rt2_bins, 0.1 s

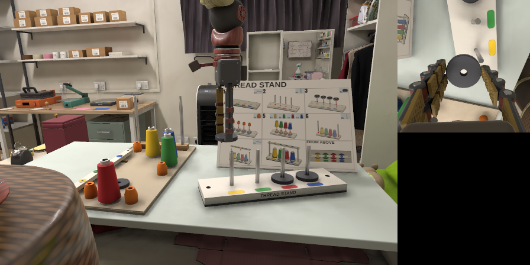R 536 -293 962, 0 1 -100, -97 -23 0, 56. Base. Camera -169 -351 1142, 95 18 -25, 17 -98 -3

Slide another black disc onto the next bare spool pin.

0 126 111 131 128 128 133 155 128 128 128
